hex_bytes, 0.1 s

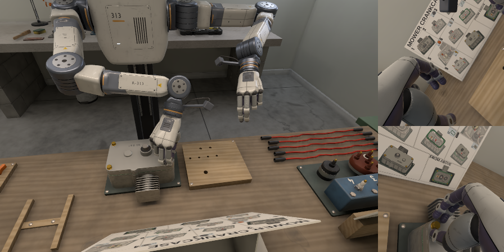R -47 486 427, -2 100 -5, -34 -5 -94, 16, tips 15 32 125, 24 63 126, 7 63 126, -10 40 65, -22 39 59. L 196 387 539, 15 94 -30, 29 25 92, 50, tips 15 -15 124, 24 -79 126, 6 -79 125, -10 -40 66, -21 -39 60. Base. Camera 604, 2 63 77, 100 -3 0

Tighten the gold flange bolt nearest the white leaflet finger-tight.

80380480180381A609D298008008008008008008008008008008008008008008008008008008008008007B3800800800800800800800800800800800800800800800800800800
